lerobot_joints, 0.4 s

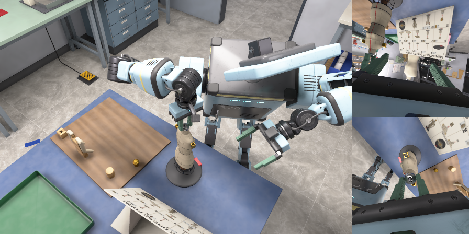R joints -14 127 81 116 129 -104 -153, 365 -244 344, -1 0 -100, 62 -78 0, 30. L joints -7 147 55 126 80 -9 52, 449 -19 333, 40 -79 -47, 89 45 -1, 110. Torso joints 389. Base. Camera 960 -208 1092, -64 -8 -76, -11 99 0
{"right_j1.pos": -14.3, "right_j2.pos": 126.7, "right_j3.pos": 81.0, "right_j4.pos": 116.0, "right_j5.pos": 128.8, "right_j6.pos": -103.9, "right_j7.pos": -153.1, "right_grip.pos": 27, "left_j1.pos": -7.1, "left_j2.pos": 146.8, "left_j3.pos": 55.2, "left_j4.pos": 126.3, "left_j5.pos": 79.6, "left_j6.pos": -9.3, "left_j7.pos": 52.2, "left_grip.pos": 100, "t1.pos": 389.2, "forward.pos": 0.0, "left.pos": 0.0, "turn_left.pos": 0.0}

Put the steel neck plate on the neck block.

{"right_j1.pos": -14.5, "right_j2.pos": 126.6, "right_j3.pos": 80.9, "right_j4.pos": 116.4, "right_j5.pos": 128.6, "right_j6.pos": -103.6, "right_j7.pos": -153.0, "right_grip.pos": 22, "left_j1.pos": -7.1, "left_j2.pos": 146.8, "left_j3.pos": 55.2, "left_j4.pos": 126.3, "left_j5.pos": 79.6, "left_j6.pos": -9.3, "left_j7.pos": 52.2, "left_grip.pos": 100, "t1.pos": 389.2, "forward.pos": 0.0, "left.pos": 0.0, "turn_left.pos": 0.0}
